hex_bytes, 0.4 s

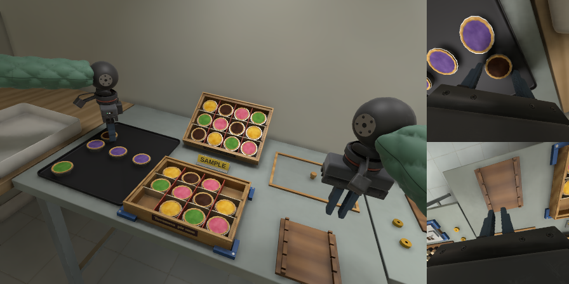R 304 371 364, 0 100 0, -95 0 32, 14. L -315 481 761, 0 100 1, -44 -1 90, 64. Camera 513, 6 53 84, 99 -11 0

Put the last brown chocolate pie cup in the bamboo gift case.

7FF801800800800800DF07FD8047FC80080080071F
